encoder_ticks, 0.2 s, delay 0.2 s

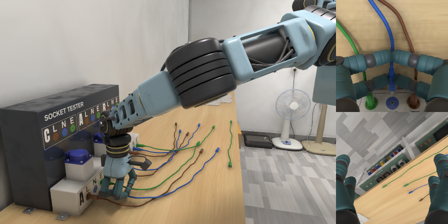R joints 146 69 -121 128 118 -96 -35, 345 -249 358, 0 0 -100, 0 100 0, 112, tips 19 -66 131, 19 66 131, -19 66 131, -19 -66 131. L joints 25 78 -52 80 82 -63 -52, 392 529 12, 0 1 -100, -62 79 1, 0, tips 19 6 109, 19 -7 109, -19 -10 107, -19 10 107. Torso joints 751. Base. Camera -161 770 416, 78 -57 -26, -59 -81 0
3705,2828,675,3499,3390,950,1652,112,19,-66,131,19,66,131,-19,66,131,-19,-66,131,2337,2932,1461,2963,2978,1333,1460,0,19,6,109,19,-7,109,-19,-10,107,-19,10,107,751,0,0,2048

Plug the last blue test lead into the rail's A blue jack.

3704,2828,675,3499,3390,950,1652,112,19,-66,131,19,66,131,-19,66,131,-19,-66,131,2370,2893,1472,2895,2978,1293,1414,0,19,-2,102,19,6,98,-19,1,99,-19,-1,99,751,0,0,2048
